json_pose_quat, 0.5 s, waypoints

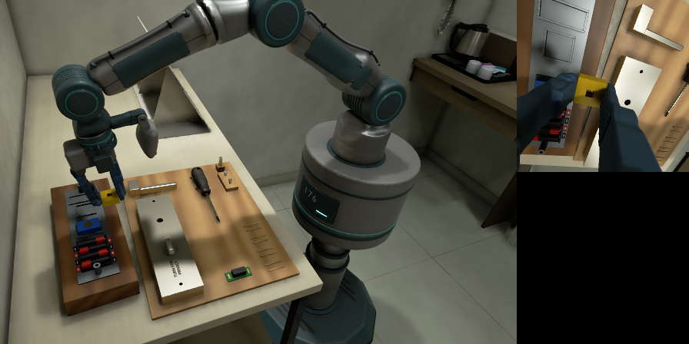R 680 -153 114, -17 -2 -99, -96 22 16, 33. Base. Camera 881 482 658, -56 -58 -59, -77 63 11
{"arm": {"position": [0.680, -0.153, 0.114], "rotation": [0.072, 0.621, -0.779, -0.043], "gripper": 0.033}, "base": [0.000, 0.000, 0.000]}

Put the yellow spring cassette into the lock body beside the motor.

{"arm": {"position": [0.723, -0.203, 0.082], "rotation": [0.083, 0.625, -0.775, -0.040], "gripper": 0.000}}
